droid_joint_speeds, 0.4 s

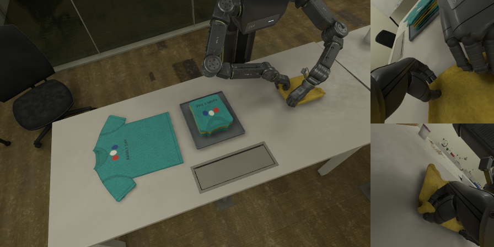R joints 59 37 -93 113 53 -34 7, 395 27 18, 5 16 -99, 25 95 17, 20, tips 12 22 105, 18 54 106, 3 54 106, -10 52 103, -23 57 92. L joints 58 27 -74 84 79 -57 -33, 512 20 18, -1 6 -100, -15 99 6, 21, tips 12 -21 104, 18 -55 105, 4 -54 105, -11 -54 102, -23 -56 92. Torso joints 668. Base. Camera 1070 -685 997, -55 9 -83, 31 95 -10

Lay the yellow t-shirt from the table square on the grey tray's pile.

[0.00, -0.05, 0.01, -0.03, -0.01, -0.02, 0.02, 1.00, 0.000, -0.001, 0.001, 0.000, -0.012, 0.000, 0.000, -0.012, 0.000, 0.000, -0.017, -0.001, 0.000, -0.019, 0.000, -0.01, 0.03, 0.01, 0.02, 0.01, 0.00, -0.02, 0.99, 0.001, -0.011, 0.000, 0.000, 0.013, 0.001, 0.000, 0.014, -0.001, 0.000, 0.016, 0.000, 0.000, 0.017, 0.000, 0.000, 0.000, 0.000, 0.000]
